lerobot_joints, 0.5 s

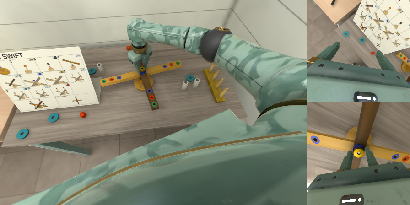R joints 70 20 -78 63 100 -100 -128, 555 -151 133, 0 0 -100, 36 -93 0, 38. L joints 68 81 -59 132 95 -104 -77, 419 383 333, 47 18 -86, 35 -94 -1, 110. Torso joints 419. Base. Camera 100 -25 637, 43 -18 -89, -39 -92 0
{"right_j1.pos": 70.4, "right_j2.pos": 20.2, "right_j3.pos": -78.1, "right_j4.pos": 63.2, "right_j5.pos": 99.6, "right_j6.pos": -99.8, "right_j7.pos": -128.5, "right_grip.pos": 35, "left_j1.pos": 67.7, "left_j2.pos": 81.3, "left_j3.pos": -59.3, "left_j4.pos": 132.4, "left_j5.pos": 94.6, "left_j6.pos": -104.1, "left_j7.pos": -77.5, "left_grip.pos": 100, "t1.pos": 419.2, "forward.pos": 0.0, "left.pos": 0.0, "turn_left.pos": 0.0}

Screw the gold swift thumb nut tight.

{"right_j1.pos": 70.3, "right_j2.pos": 20.0, "right_j3.pos": -77.9, "right_j4.pos": 62.8, "right_j5.pos": 99.5, "right_j6.pos": -99.9, "right_j7.pos": -129.1, "right_grip.pos": 0, "left_j1.pos": 67.7, "left_j2.pos": 81.3, "left_j3.pos": -59.3, "left_j4.pos": 132.3, "left_j5.pos": 94.6, "left_j6.pos": -104.0, "left_j7.pos": -77.5, "left_grip.pos": 100, "t1.pos": 419.1, "forward.pos": 0.0, "left.pos": 0.0, "turn_left.pos": 0.0}
